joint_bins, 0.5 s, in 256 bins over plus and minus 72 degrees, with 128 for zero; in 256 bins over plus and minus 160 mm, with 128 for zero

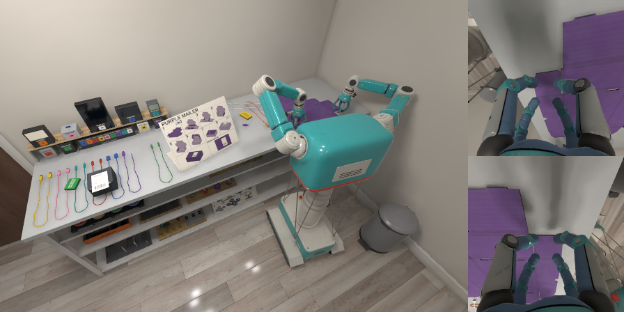R joints 74 82 -63 104 -76 83 74, 456 -352 43, -3 16 -99, -82 56 12, 35, tips 0 -24 123, 24 0 123, 0 24 123, -24 0 123. L joints 122 38 -103 108 -64 53 129, 390 12 58, 0 -17 -99, 70 70 -12, 36, tips 0 24 123, 25 0 123, 0 -25 123, -25 0 123. Torso joints 300. Base. Camera -614 737 973, 66 -19 -73, -28 -96 0

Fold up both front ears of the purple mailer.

128 128 128 128 128 128 128 72 128 128 128 128 128 128 128 128 128 128 128 128 128 127 123 130 124 121 145 73 128 128 128 128 128 128 128 128 128 128 128 128 128 128 128 128
